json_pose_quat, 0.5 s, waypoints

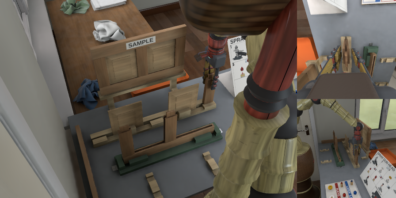R 657 -177 962, -1 0 -100, -100 -7 1, 38. Camera -162 338 1841, 67 -18 -72, -29 -95 -4
{"arm": {"position": [0.657, -0.177, 0.962], "rotation": [0.002, 0.731, -0.683, -0.003], "gripper": 0.038}}

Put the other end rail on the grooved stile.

{"arm": {"gripper": 0.001}}
